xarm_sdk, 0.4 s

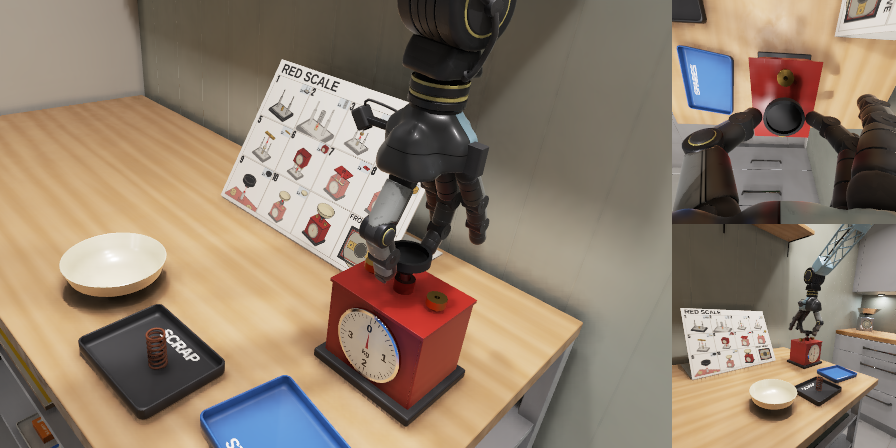R 621 -471 186, 1 0 -100, 91 -42 1, 60, tips 0 -42 176, 30 102 173, 0 40 178, -30 103 172. Camera 72 -541 514, 84 25 -49, 34 -94 9
arm.set_servo_cartesian([620.9, -470.5, 186.4, 179.1, -0.1, 65.3])
arm.set_gripper_position(333)
arm.move_thumb(0.0, -42.4, 175.6)
arm.move_index(30.3, 102.2, 172.9)
arm.move_middle(0.0, 40.5, 178.0)
arm.move_ring(-30.3, 103.3, 172.5)

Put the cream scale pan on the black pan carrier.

arm.set_servo_cartesian([620.6, -450.6, 225.2, 179.1, -0.1, 65.3])
arm.set_gripper_position(474)
arm.move_thumb(0.0, -56.7, 175.6)
arm.move_index(30.3, 123.1, 158.5)
arm.move_middle(0.0, 54.6, 178.0)
arm.move_ring(-30.3, 123.4, 158.2)
